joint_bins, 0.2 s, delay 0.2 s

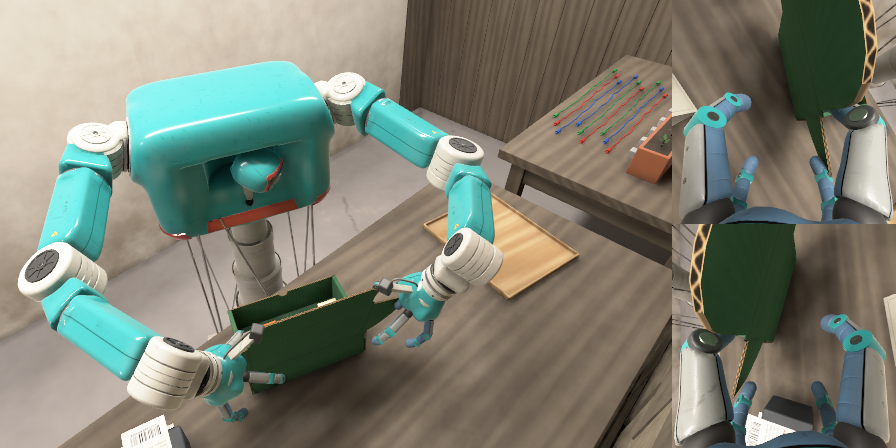R joints 78 31 -52 53 104 -99 70, 539 -119 991, -31 43 -85, 77 -41 -49, 97, tips 0 -55 123, 57 0 124, 0 56 124, -56 0 124. L joints 77 40 -56 62 -70 93 -105, 535 146 991, -26 -46 -85, -74 -48 48, 93, tips 0 54 124, 52 0 123, 0 -53 124, -53 0 124. Torso joints 438. Base. Camera 954 -121 1676, -69 27 -67, 38 92 -2

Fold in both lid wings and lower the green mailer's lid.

119 145 129 165 124 146 170 189 128 124 128 135 128 128 128 135 128 119 128 128 119 147 130 166 121 106 172 191 128 136 128 139 128 130 128 117 129 113 128 129 128 128 128 128
